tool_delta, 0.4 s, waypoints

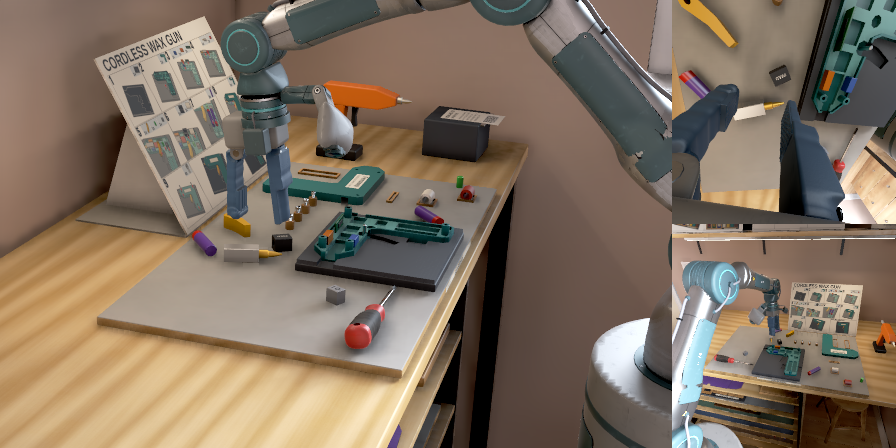R -59 546 1520, 15 99 -3, 91 -15 -38, 55. Base. Camera 628, 2 35 94, 100 -5 0

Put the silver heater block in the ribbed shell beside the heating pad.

R473481505495505453500 B500500500
